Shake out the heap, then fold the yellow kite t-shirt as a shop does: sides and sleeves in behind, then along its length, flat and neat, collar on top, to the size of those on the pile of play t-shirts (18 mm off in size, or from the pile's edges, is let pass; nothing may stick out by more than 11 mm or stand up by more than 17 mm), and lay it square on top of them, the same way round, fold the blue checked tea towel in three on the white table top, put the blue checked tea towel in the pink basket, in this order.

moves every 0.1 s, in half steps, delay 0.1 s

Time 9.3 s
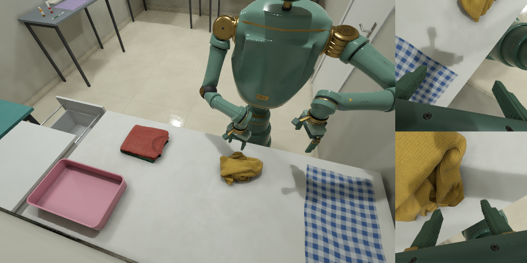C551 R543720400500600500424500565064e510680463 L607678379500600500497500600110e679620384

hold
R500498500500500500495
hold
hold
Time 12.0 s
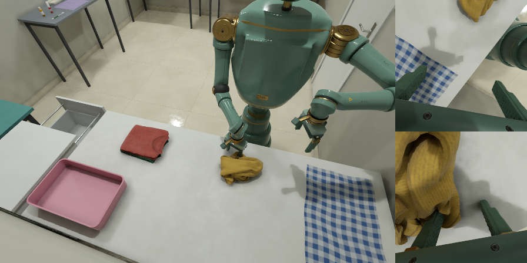C551 R542741402500600500424500565063e528686473 L607678379500600500497500600110e679620384

hold
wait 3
R500502500
R500504500500500500493
R500504500
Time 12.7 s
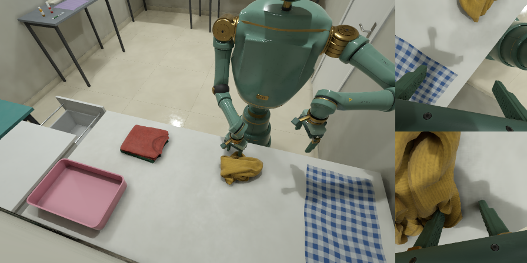C551 R542741402500600500424501565058e528686473 L607678379500600500497500600110e679620384

hold
hold
R498504501501500502492
hold
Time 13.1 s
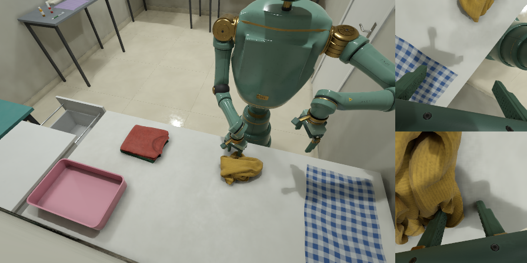C551 R543741402501600499424501565043e528686473 L607678379500600500497500600110e679620384

hold
R498504501501500502493
hold
hold
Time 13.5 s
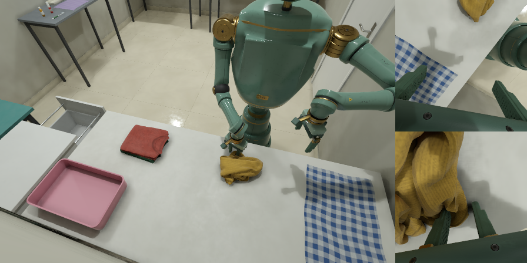C551 R543741402500600499424501565036e528686473 L607678379500600500497500600110e679620384

R498504501502500499493
hold
R500504503501500502500
R500504503501500502490
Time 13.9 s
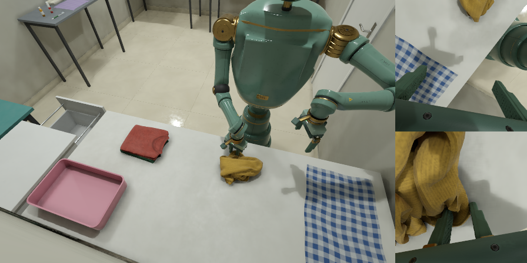C551 R543741402501600500424501565030e528686473 L607678379500600500497500600110e679620384

R498504501501500502490
R497504502501500502494
hold
hold
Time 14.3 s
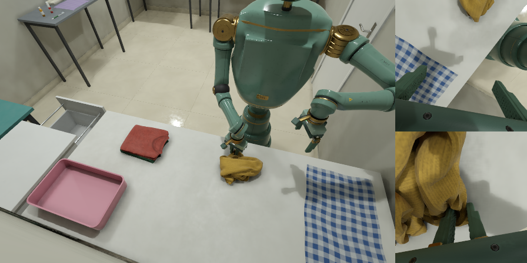C551 R543741402500600500424501565014e528686473 L607678379500600500497500600110e679620384

hold
R498504501500500500494
hold
hold
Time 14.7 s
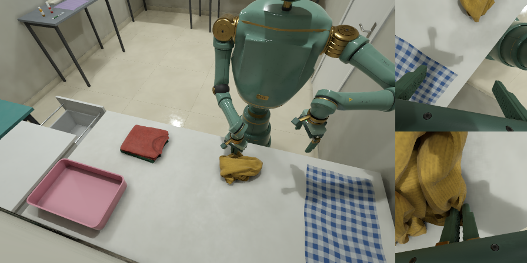C551 R542741402501600499424501565007e528686473 L607678379500600500497500600110e679620384

R498504501501500502495
hold
hold
hold
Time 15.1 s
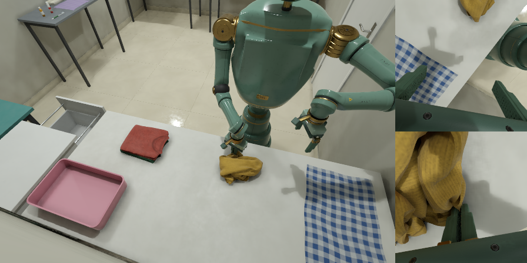C551 R542741402500600500424500565004e528686473 L607678379500600500497500600110e679620384

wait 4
R496472498496506501500
R492440496490512500500
R492422493488516501500
R492422493487516502500e473496497
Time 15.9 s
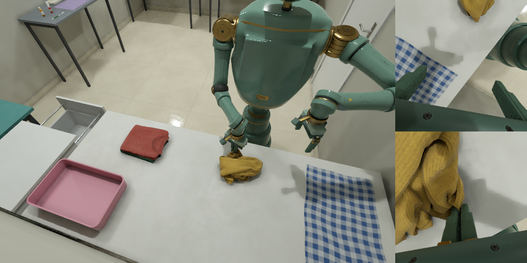C551 R541730401499600493429504570004e526686474 L607678379500600500497500600110e679620384

R493420490487516502500
R491422492488516501500 L500500500
R491422492488514501500
R490420490487514502500
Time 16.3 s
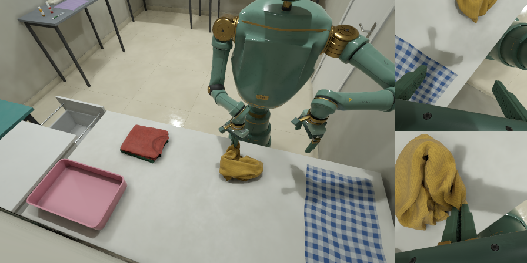C551 R540714399496599484437510577003e519685472 L607678379500600500497500600110e679620384

R490422490487516500500
R490424490487516500500e455480463
R490422490488514501500 L498500501499500506500
R490424490488514501500 L496498501498500514500
